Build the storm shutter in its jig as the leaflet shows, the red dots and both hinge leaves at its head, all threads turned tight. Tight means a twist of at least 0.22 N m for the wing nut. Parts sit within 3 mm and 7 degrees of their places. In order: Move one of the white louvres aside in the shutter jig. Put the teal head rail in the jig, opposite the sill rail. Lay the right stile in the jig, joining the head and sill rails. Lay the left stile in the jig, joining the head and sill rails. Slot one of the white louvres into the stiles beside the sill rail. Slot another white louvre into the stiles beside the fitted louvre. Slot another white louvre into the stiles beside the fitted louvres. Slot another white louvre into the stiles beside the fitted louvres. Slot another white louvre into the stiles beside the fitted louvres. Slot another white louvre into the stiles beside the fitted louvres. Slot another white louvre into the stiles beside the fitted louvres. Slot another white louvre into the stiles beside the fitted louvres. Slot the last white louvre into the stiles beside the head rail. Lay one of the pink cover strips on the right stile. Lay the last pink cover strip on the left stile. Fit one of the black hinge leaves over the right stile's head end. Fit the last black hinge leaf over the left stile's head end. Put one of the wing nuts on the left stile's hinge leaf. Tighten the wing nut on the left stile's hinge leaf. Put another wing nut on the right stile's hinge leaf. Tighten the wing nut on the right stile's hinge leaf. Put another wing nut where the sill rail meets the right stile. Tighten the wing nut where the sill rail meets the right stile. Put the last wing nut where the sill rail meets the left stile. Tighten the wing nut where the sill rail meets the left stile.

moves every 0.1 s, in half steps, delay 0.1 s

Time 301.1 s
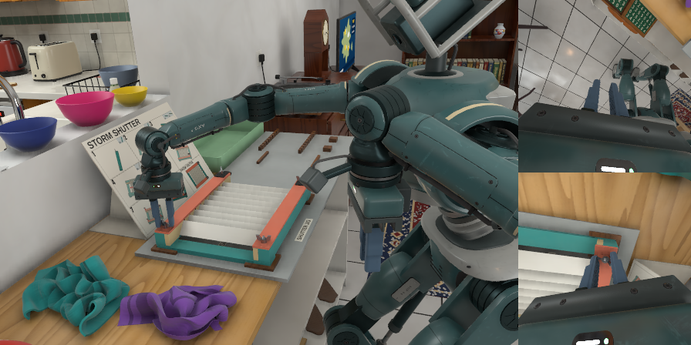C523 R434636491500600500400500497021e495574535 L533595383500600500500500600018e584569334

R500500500500532500500
R500500500500534500500
R499500502500524500506
hold
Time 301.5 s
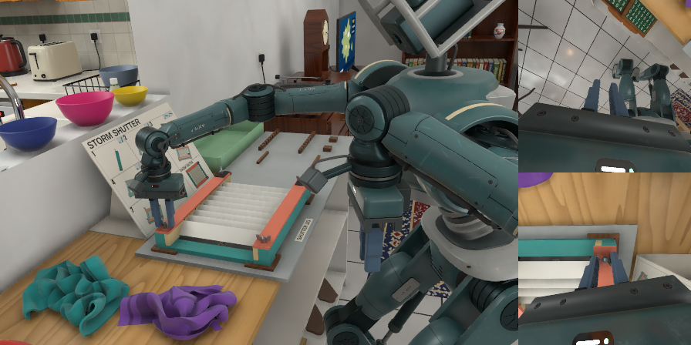C523 R434636491499600499401500515023e495574535 L533595383500600500500500600018e584569334

hold
hold
hold
R499500502500504500520
hold
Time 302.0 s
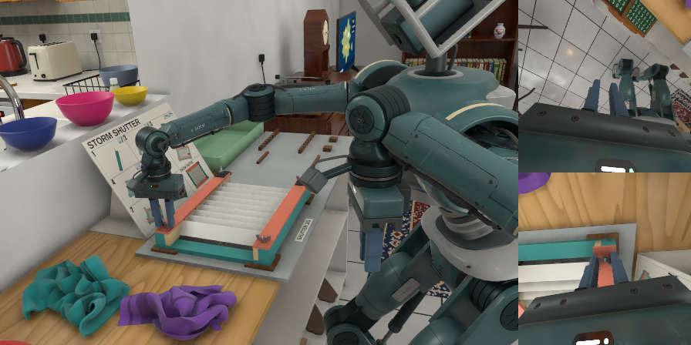C523 R434636491499600499402500519023e495574535 L533595382500600500500500600018e584569334

hold
hold
hold
R501500498
R501494498
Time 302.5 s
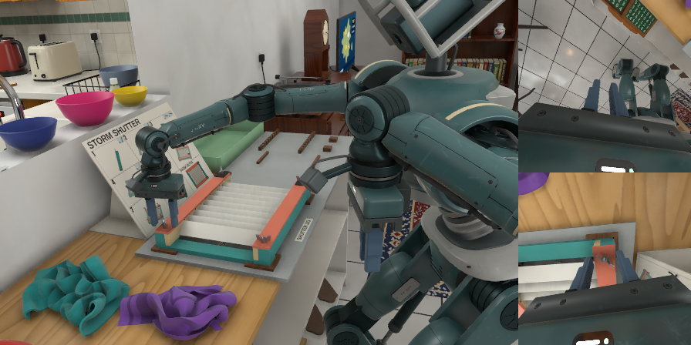C523 R433636491499600499402499520043e495574535 L533595383500600500500500600018e584569334

R501486498
R503472499
R508458498
R520442494
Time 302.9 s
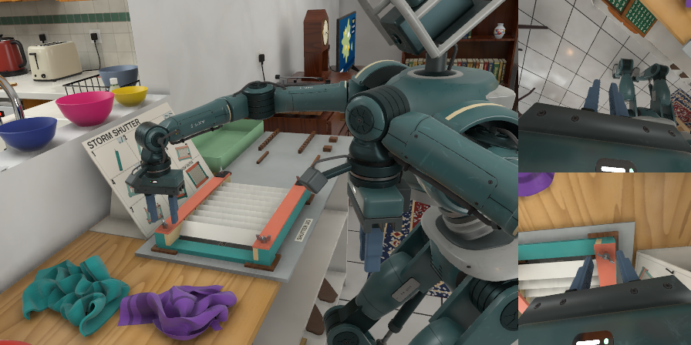C523 R434632491499600499402499520043e495572535 L533595383500600500500500600018e584569334

R540432484e506458529
R557426478500500500537e509452536
R571422475e510450534
R575426475
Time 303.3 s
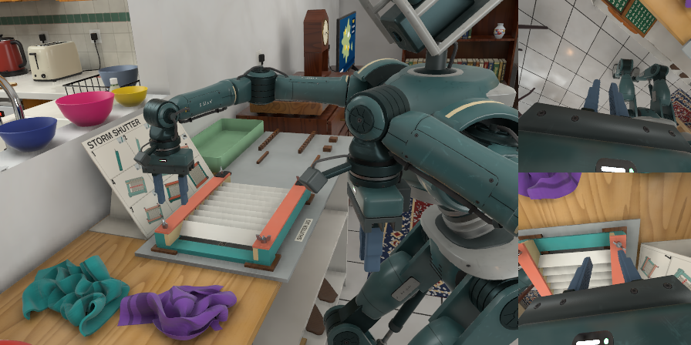C523 R444617488499600500402499520052e497564541 L533595383500600500500500600018e584568334

R575428473
R562440479
R544458485
R524478491
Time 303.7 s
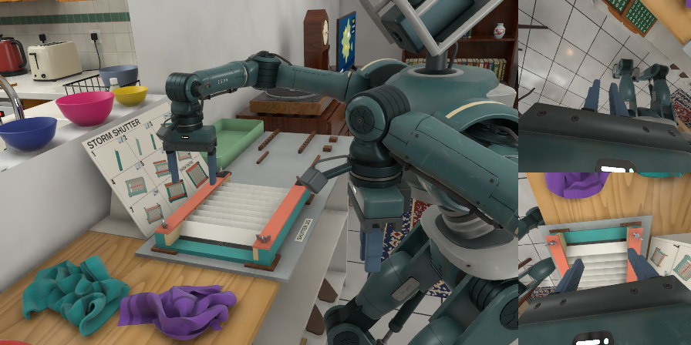C523 R458604483499600500402499520080e499556546 L533595383500600500500500600018e584568334

R509492496
hold
R500500500
hold
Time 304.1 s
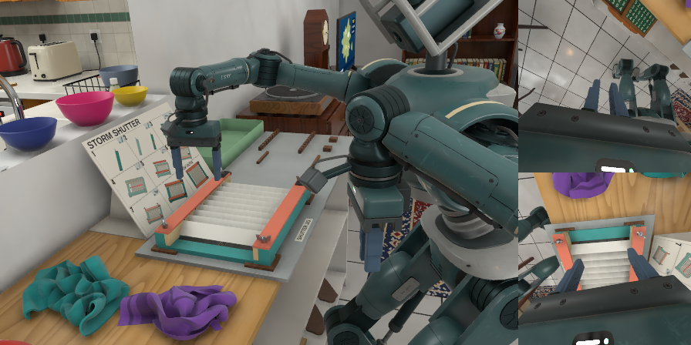C523 R460602482499600500402499520080e499554547 L533595383500600500500500600018e584568334

hold
hold
hold
hold
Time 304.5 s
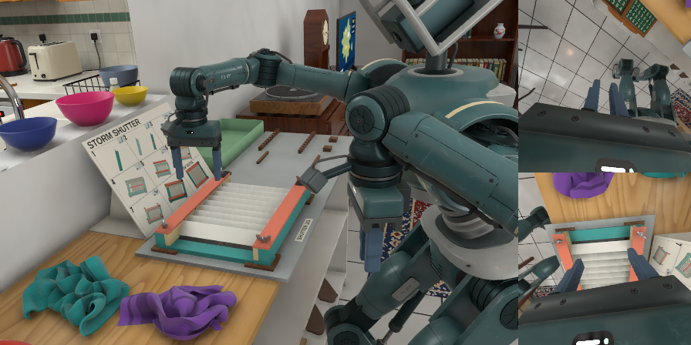C523 R460602482500600500402500520080e499554547 L533595383500600500500500600018e584568334

hold
hold
hold
hold
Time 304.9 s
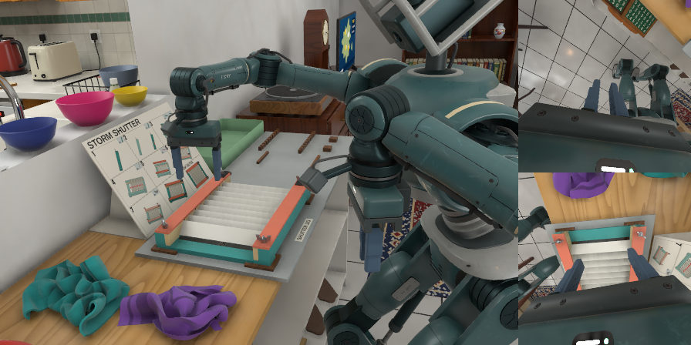C523 R460602482500600500402500520080e499554547 L533595383500600500500500600018e584568334

done
